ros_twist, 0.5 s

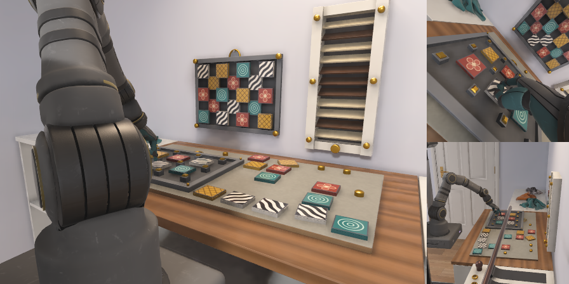R 424 315 50, -10 1 -99, 99 0 -10, 0, tips 28 66 79, 24 92 102, 5 34 54. Base. Camera -115 -268 270, 82 53 -21, 54 -84 -1

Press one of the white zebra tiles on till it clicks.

twist: {linear: {x: -0.002, y: -0.001, z: -0.016}, angular: {x: 0.00, y: 0.00, z: 0.00}}
gripper: {position: 0.000}
thumb: {thumb_x: 0.000, thumb_y: 0.000, thumb_z: 0.000}
index: {index_x: 0.000, index_y: 0.000, index_z: 0.000}
middle: {middle_x: 0.000, middle_y: 0.000, middle_z: 0.000}
cmd_vel: {linear: {x: 0.000, y: 0.000}, angular: {z: 0.000}}
